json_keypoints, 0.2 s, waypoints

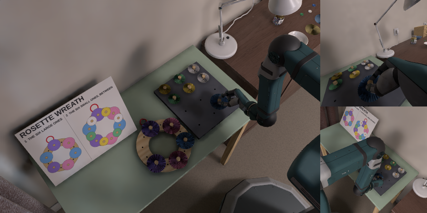R 545 29 890, 59 54 -60, 68 -74 0, 4, tips 15 33 124, 16 59 125, 7 44 63. Base. Camera 117 671 2132, 40 -28 -87, -59 -81 -1
{"arm": {"points": [473.9, -35.2, 962.3, 536.7, 38.1, 890.0, 552.7, 20.6, 890.1], "thumb": [15.3, 32.8, 124.3], "index": [16.4, 58.9, 125.3], "middle": [6.7, 44.2, 63.4]}, "base": [0.0, 0.0, 0.000]}

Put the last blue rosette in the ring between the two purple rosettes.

{"arm": {"points": [487.4, 12.0, 962.5, 543.5, 90.2, 890.1, 558.5, 77.0, 890.2], "thumb": [16.2, 43.6, 120.7], "index": [17.7, 47.9, 121.7], "middle": [6.6, 44.2, 63.2]}, "base": [0.1, 0.0, 0.000]}
